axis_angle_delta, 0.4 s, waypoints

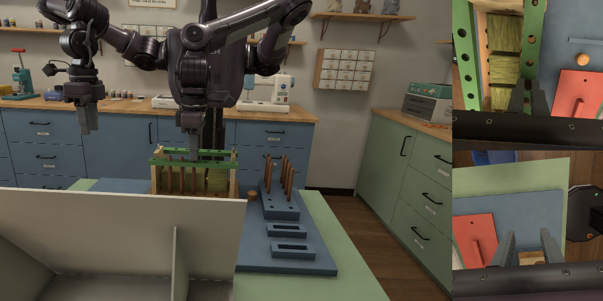R 460 -276 214, 0 0 -100, -100 0 0, 36. L 485 5 161, 0 0 -100, 100 -1 0, 9. Base. Camera 1146 89 409, -94 0 -33, -2 100 5

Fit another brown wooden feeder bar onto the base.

right position: 0.0 0.0 0.0; rotation: -0.65 -0.02 0.76 0.1
left position: 0.0 0.0 -0.5; rotation: -0.42 -0.71 0.56 0.1; gripper: 0.0
base: 0.0 0.0 0.0
